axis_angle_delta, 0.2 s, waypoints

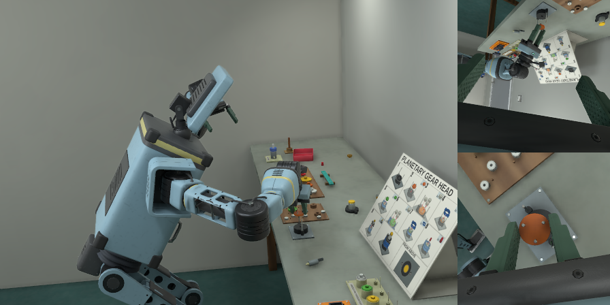R 507 -212 890, 27 39 -88, 82 -57 0, 36. L 325 152 1154, 29 -73 -62, 95 29 12, 110. Base. Camera -54 -1865 1645, 18 94 -29, 97 -21 -8

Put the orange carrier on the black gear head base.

right position: 0.3 0.0 -0.5; rotation: 0.01 0.08 -1.00 0.5; gripper: 2.6
left position: 0.0 0.0 0.0
